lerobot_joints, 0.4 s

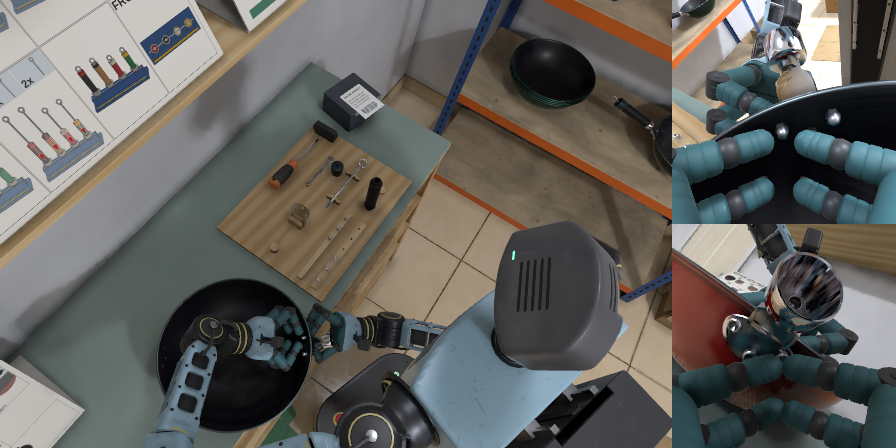R joints -22 -7 -35 88 125 -43 -92, 311 176 65, 44 84 32, 60 -54 59, 0, tips 19 -8 108, 19 7 108, -19 6 110, -19 -7 113. L joints 83 76 -115 112 -42 62 140, 306 183 63, -34 -74 -58, -74 59 -33, 12, tips 19 14 109, 19 -14 109, -19 -14 109, -19 14 109. Torso joints 726. Base. Camera 105 348 1090, 32 -34 -88, -60 -80 9
{"right_j1.pos": -22.0, "right_j2.pos": -6.8, "right_j3.pos": -35.0, "right_j4.pos": 87.8, "right_j5.pos": 124.9, "right_j6.pos": -43.3, "right_j7.pos": -91.6, "right_grip.pos": 0, "right_thumb_x.pos": 18.6, "right_thumb_y.pos": -8.4, "right_thumb_z.pos": 108.3, "right_index_x.pos": 18.6, "right_index_y.pos": 7.0, "right_index_z.pos": 108.3, "right_middle_x.pos": -18.6, "right_middle_y.pos": 5.6, "right_middle_z.pos": 110.3, "right_ring_x.pos": -18.6, "right_ring_y.pos": -7.0, "right_ring_z.pos": 113.4, "left_j1.pos": 83.3, "left_j2.pos": 75.6, "left_j3.pos": -115.0, "left_j4.pos": 111.9, "left_j5.pos": -41.8, "left_j6.pos": 62.1, "left_j7.pos": 139.9, "left_grip.pos": 10, "left_thumb_x.pos": 18.6, "left_thumb_y.pos": 13.9, "left_thumb_z.pos": 108.9, "left_index_x.pos": 18.6, "left_index_y.pos": -14.0, "left_index_z.pos": 109.1, "left_middle_x.pos": -18.6, "left_middle_y.pos": -14.3, "left_middle_z.pos": 109.1, "left_ring_x.pos": -18.6, "left_ring_y.pos": 14.2, "left_ring_z.pos": 108.8, "t1.pos": 725.7, "forward.pos": 0.0, "left.pos": 0.0, "turn_left.pos": 0.0}

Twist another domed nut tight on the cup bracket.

{"right_j1.pos": -22.0, "right_j2.pos": -6.8, "right_j3.pos": -35.1, "right_j4.pos": 87.8, "right_j5.pos": 124.9, "right_j6.pos": -43.3, "right_j7.pos": -91.5, "right_grip.pos": 0, "right_thumb_x.pos": 18.6, "right_thumb_y.pos": -5.8, "right_thumb_z.pos": 107.2, "right_index_x.pos": 18.6, "right_index_y.pos": 2.4, "right_index_z.pos": 105.0, "right_middle_x.pos": -18.6, "right_middle_y.pos": 3.6, "right_middle_z.pos": 109.0, "right_ring_x.pos": -18.6, "right_ring_y.pos": -4.7, "right_ring_z.pos": 112.3, "left_j1.pos": 87.0, "left_j2.pos": 70.5, "left_j3.pos": -120.6, "left_j4.pos": 107.5, "left_j5.pos": -38.5, "left_j6.pos": 68.4, "left_j7.pos": 172.5, "left_grip.pos": 11, "left_thumb_x.pos": 18.6, "left_thumb_y.pos": 14.1, "left_thumb_z.pos": 109.0, "left_index_x.pos": 18.6, "left_index_y.pos": -14.1, "left_index_z.pos": 109.1, "left_middle_x.pos": -18.6, "left_middle_y.pos": -14.3, "left_middle_z.pos": 109.0, "left_ring_x.pos": -18.6, "left_ring_y.pos": 14.2, "left_ring_z.pos": 108.7, "t1.pos": 725.9, "forward.pos": 0.0, "left.pos": -0.1, "turn_left.pos": 0.0}
